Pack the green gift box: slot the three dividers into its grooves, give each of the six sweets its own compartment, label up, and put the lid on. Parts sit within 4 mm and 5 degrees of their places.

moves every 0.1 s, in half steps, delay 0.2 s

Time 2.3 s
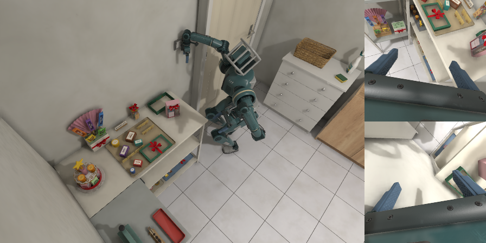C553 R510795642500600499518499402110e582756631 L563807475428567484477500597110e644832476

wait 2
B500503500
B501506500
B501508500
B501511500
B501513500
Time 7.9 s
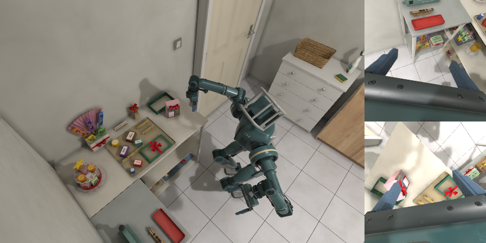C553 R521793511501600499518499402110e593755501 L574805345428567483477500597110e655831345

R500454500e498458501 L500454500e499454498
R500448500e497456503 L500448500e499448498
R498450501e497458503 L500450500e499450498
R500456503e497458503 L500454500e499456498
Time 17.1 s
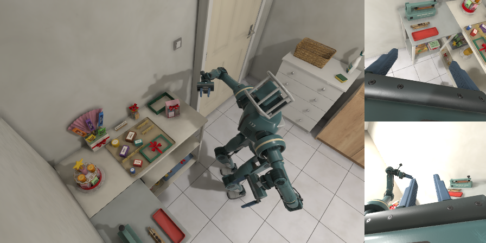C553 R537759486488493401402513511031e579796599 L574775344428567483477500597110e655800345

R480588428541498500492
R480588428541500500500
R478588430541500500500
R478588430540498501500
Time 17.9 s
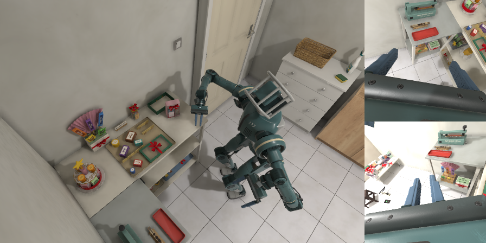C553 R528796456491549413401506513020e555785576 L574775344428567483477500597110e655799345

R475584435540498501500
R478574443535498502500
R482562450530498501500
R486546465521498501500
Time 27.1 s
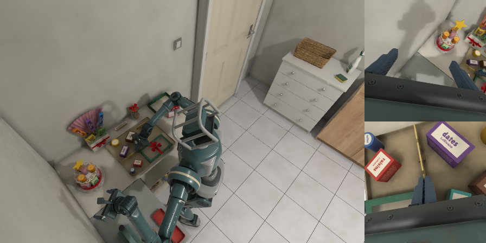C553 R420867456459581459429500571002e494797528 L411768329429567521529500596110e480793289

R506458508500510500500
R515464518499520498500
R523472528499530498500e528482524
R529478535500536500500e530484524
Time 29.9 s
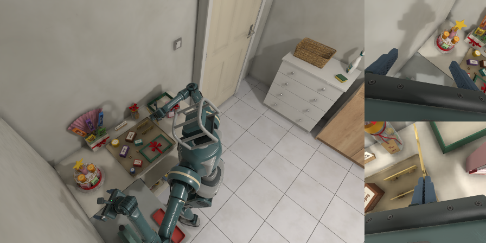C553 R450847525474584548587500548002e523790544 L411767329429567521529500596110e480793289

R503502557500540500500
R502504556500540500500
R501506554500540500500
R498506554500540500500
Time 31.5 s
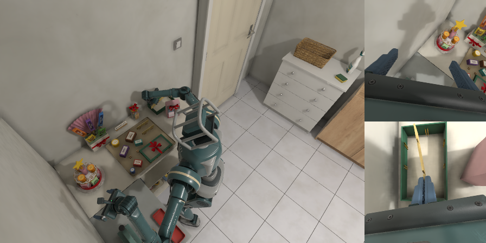C553 R453853570535583543578499438002e508794538 L411767329429567521529500596110e480793289

R513508513500516500500
R507506505
hold
hold
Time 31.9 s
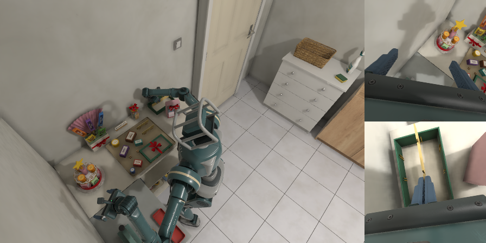C553 R456854573540583538570499429002e507795537 L411767329429567521529500596110e481793289

R501508502
R501514502
R503516500502500499500
R504514502
R504512502
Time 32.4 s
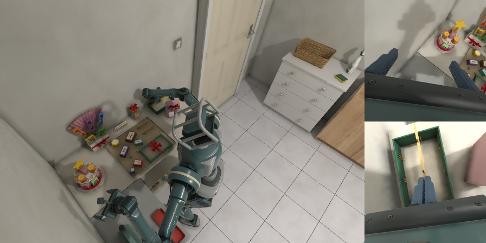C553 R457856573540583539570499429002e507796537 L411767329429567521529500596110e480793289

R503510503502500499500
R501510502503500497500
R500512500503500495500
R500516500503500495500
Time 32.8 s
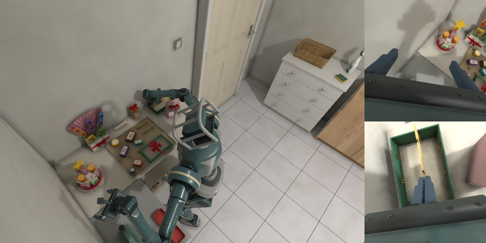C553 R458859574541582540570499429002e506797537 L411767329429567521529500596110e480793289

R499522498503500497500
R499526498
R500528500
R498528501
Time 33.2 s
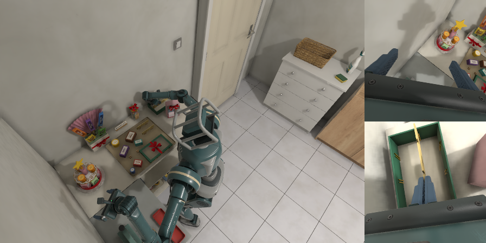C553 R457863573543580541570499429002e504800535 L411767329429567521529500596110e480793289

R500526500
R500516500
hold
hold
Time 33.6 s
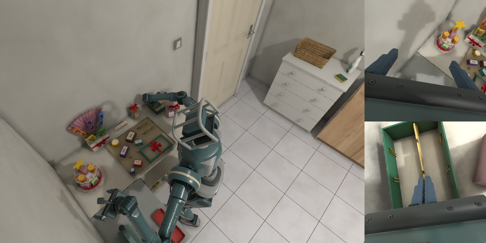C553 R457868573543580541570499429002e503802534 L411767329429567521529500596110e480792289

hold
R500502500500500500512
R500500500
hold
hold
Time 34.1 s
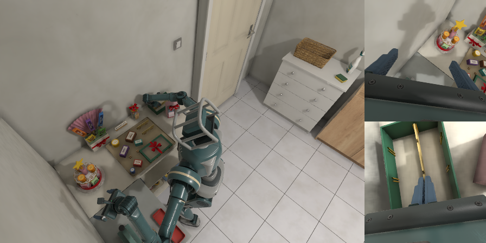C553 R457868573543581541570499429010e503802534 L411768329429567521529500596110e481793289

hold
hold
hold
hold
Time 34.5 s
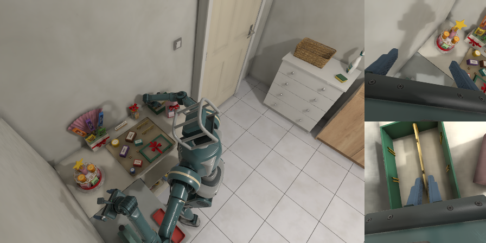C553 R457868573543581541570499429014e503802534 L411767329429567521529500596110e481793289

hold
R500486500
R500472500
R500458500
R498454494500500500506
R487462472
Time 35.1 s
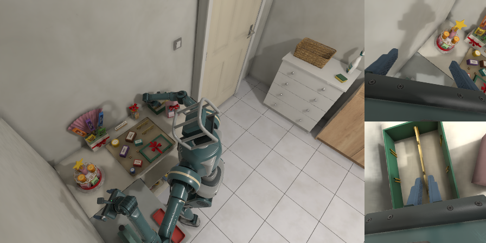C553 R457863574543581541570499429014e505799535 L411767329429567521529500596110e480793289

R477476447498500501500
R475486419492500506500e494492499
R478488404489500512500e505488506
R479488396484500516500e508496506
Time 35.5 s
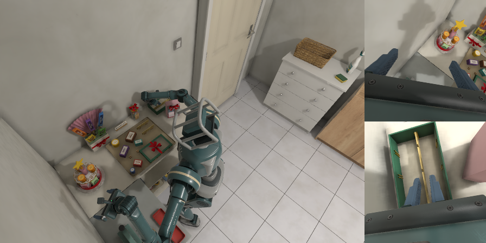C553 R454857566542581540570499429020e504797535 L411767329429567521529500596110e481792289

R477488394483500517500
R467488397482500515500
R457488401485500513500
R445490405488500510500
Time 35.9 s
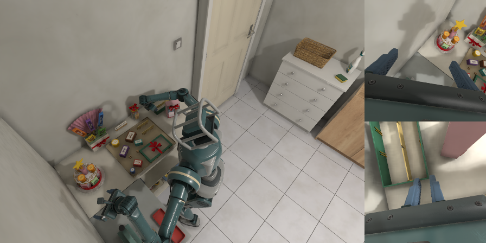C553 R448854541531590530571500429020e505797536 L411767329429567521529500596110e480793289

R437492414490500510500
R426498426492500509500
R419504437492500506500
R422514450494500505500
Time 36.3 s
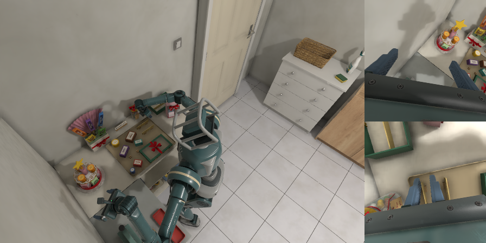C553 R435852523524594523571500429020e494798528 L411767329429567521529500596110e480793289

R435520465495500507500
R456524482497500505500
R475524492497500505500
R487516497
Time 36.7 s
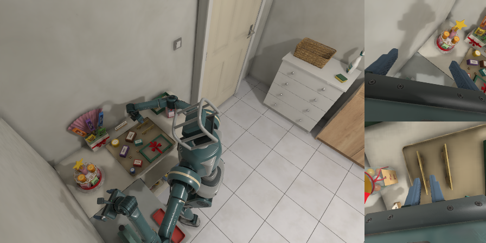C553 R421856515521596519570499429020e484798517 L411768329429567521528500596110e480793289

R497506500
hold
hold
R500516500
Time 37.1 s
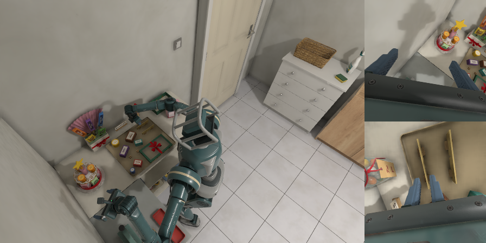C553 R420858514519596518571499429020e483799516 L411767329429567521529500596110e480793289

R500530500
R501536502
R501534502
R500534500
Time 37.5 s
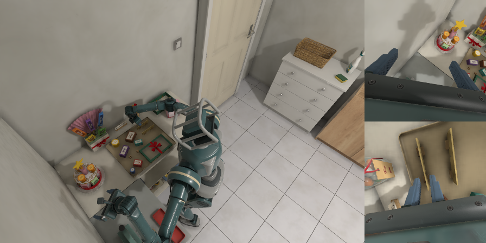C553 R420862515519596518570499429020e483801515 L411768329429567521529500596110e480793289

R500528500502498499500
R500516500
R500506500500500500500
hold
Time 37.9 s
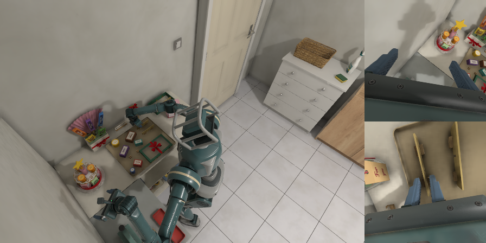C553 R420869515520596519571499430020e483804513 L411767329429567521529500596110e480793289

hold
R500500500500500500480
hold
hold
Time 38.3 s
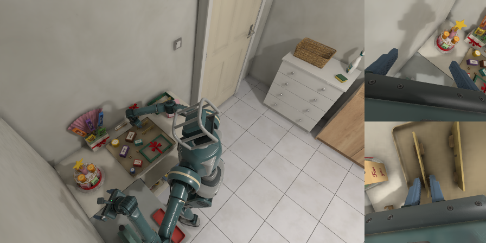C553 R420869515519596519571499429014e483804513 L411767329429567521529500596110e480793289

hold
hold
hold
R500484500
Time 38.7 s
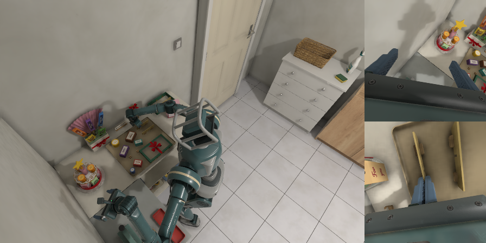C553 R420869515519596519571499429002e483804513 L411767329429567521529500596110e480793289

R500468500
R501454502500496500500
R504446502499490498500
R515440511500480497500
R529440525503472497500
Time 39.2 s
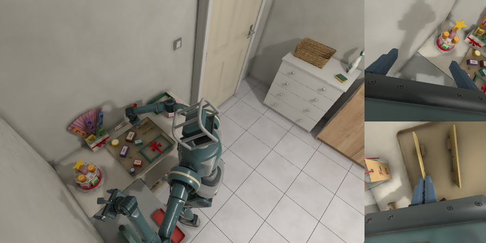C553 R420860515519596519573499432002e484800516 L411767329429567521529500596110e480793289

R546454543505466496500
R557470557508462494500
R556482565512462493500
R550484570512464493500
